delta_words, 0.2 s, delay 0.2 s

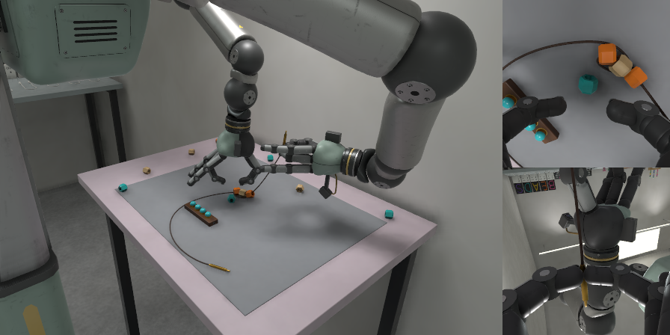R 78 319 783, -87 0 50, -50 -1 -87, 0, tips 0 -12 129, 23 86 142, 0 6 130, -23 78 145. L -42 436 817, -9 100 -1, 99 9 10, 33, tips 0 26 129, 23 -102 129, 0 -24 130, -23 -102 129. Base. Camera 487, 1 43 90, 100 -2 0

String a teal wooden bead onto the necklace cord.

R right 0 tipaway 0t500505497i500503498m500492495r500500500 L left 2 down 19 near 1 cw 2 close 2t500498500i500500501m500501500r500501501 B500500500
